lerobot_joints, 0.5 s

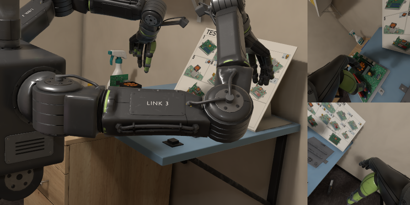R joints 91 43 -50 95 -115 104 -141, 538 -243 993, 0 0 -100, 100 0 0, 96, tips 15 -12 123, 21 106 124, 4 106 125, -13 107 122, -28 104 102. L joints 123 19 -115 79 86 -104 114, 559 192 939, 1 7 -100, -40 -91 -7, 40, tips 15 -19 124, 23 -74 125, 6 -74 125, -10 -40 64, -22 -40 57. Torso joints 227. Base. Camera -340 -974 1253, 60 74 -28, 79 -61 7
{"right_j1.pos": 90.6, "right_j2.pos": 43.1, "right_j3.pos": -50.3, "right_j4.pos": 94.6, "right_j5.pos": -115.3, "right_j6.pos": 103.7, "right_j7.pos": -140.7, "right_grip.pos": 100, "right_thumb_x.pos": 15.0, "right_thumb_y.pos": -12.0, "right_thumb_z.pos": 123.1, "right_index_x.pos": 21.1, "right_index_y.pos": 105.6, "right_index_z.pos": 124.2, "right_middle_x.pos": 4.0, "right_middle_y.pos": 106.3, "right_middle_z.pos": 125.3, "right_ring_x.pos": -12.5, "right_ring_y.pos": 106.7, "right_ring_z.pos": 121.6, "right_little_x.pos": -28.1, "right_little_y.pos": 104.4, "right_little_z.pos": 102.2, "left_j1.pos": 122.7, "left_j2.pos": 19.4, "left_j3.pos": -115.0, "left_j4.pos": 78.8, "left_j5.pos": 86.2, "left_j6.pos": -103.9, "left_j7.pos": 114.1, "left_grip.pos": 41, "left_thumb_x.pos": 14.6, "left_thumb_y.pos": -19.5, "left_thumb_z.pos": 124.2, "left_index_x.pos": 23.3, "left_index_y.pos": -74.2, "left_index_z.pos": 125.0, "left_middle_x.pos": 5.8, "left_middle_y.pos": -74.2, "left_middle_z.pos": 125.3, "left_ring_x.pos": -10.2, "left_ring_y.pos": -40.4, "left_ring_z.pos": 64.2, "left_little_x.pos": -22.0, "left_little_y.pos": -39.9, "left_little_z.pos": 57.0, "t1.pos": 227.2, "forward.pos": 0.0, "left.pos": 0.0, "turn_left.pos": 0.0}

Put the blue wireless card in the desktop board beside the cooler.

{"right_j1.pos": 90.6, "right_j2.pos": 43.0, "right_j3.pos": -50.4, "right_j4.pos": 94.5, "right_j5.pos": -115.4, "right_j6.pos": 103.6, "right_j7.pos": -140.8, "right_grip.pos": 100, "right_thumb_x.pos": 14.9, "right_thumb_y.pos": -12.0, "right_thumb_z.pos": 123.1, "right_index_x.pos": 21.1, "right_index_y.pos": 105.6, "right_index_z.pos": 124.2, "right_middle_x.pos": 3.9, "right_middle_y.pos": 106.3, "right_middle_z.pos": 125.3, "right_ring_x.pos": -12.6, "right_ring_y.pos": 106.7, "right_ring_z.pos": 121.6, "right_little_x.pos": -28.2, "right_little_y.pos": 104.3, "right_little_z.pos": 102.2, "left_j1.pos": 126.3, "left_j2.pos": 22.8, "left_j3.pos": -113.4, "left_j4.pos": 84.5, "left_j5.pos": 86.5, "left_j6.pos": -103.4, "left_j7.pos": 110.5, "left_grip.pos": 41, "left_thumb_x.pos": 14.6, "left_thumb_y.pos": -19.7, "left_thumb_z.pos": 124.2, "left_index_x.pos": 23.3, "left_index_y.pos": -73.5, "left_index_z.pos": 125.1, "left_middle_x.pos": 5.8, "left_middle_y.pos": -74.1, "left_middle_z.pos": 125.3, "left_ring_x.pos": -10.3, "left_ring_y.pos": -40.3, "left_ring_z.pos": 65.0, "left_little_x.pos": -21.7, "left_little_y.pos": -38.9, "left_little_z.pos": 59.3, "t1.pos": 227.4, "forward.pos": 0.0, "left.pos": 0.0, "turn_left.pos": 0.0}
